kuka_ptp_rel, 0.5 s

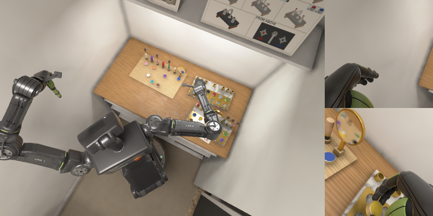R joints 86 128 -102 111 62 -44 43, 210 -646 79, 1 0 -100, 70 -71 0, 23, tips 15 28 124, 24 66 125, 6 66 125, -10 43 56, -22 42 51. L joints -35 147 92 88 105 -102 57, 399 128 535, 0 0 -100, -100 0 0, 96, tips 15 12 123, 21 -106 124, 4 -106 125, -13 -107 122, -28 -104 102. Torso joints 447. Base. Camera -180 -152 1304, 28 -15 -95, -48 -88 0

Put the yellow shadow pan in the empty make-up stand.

R: PTP_REL {A1 1.24, A2 -2.36, A3 -4.46, A4 -11.59, A5 6.07, A6 6.13, A7 -8.85}
R: GRIP(8.7)
L: PTP_REL {A1 0.05, A2 -0.13, A3 0.03, A4 -0.06, A5 0.02, A6 -0.07, A7 -0.14}
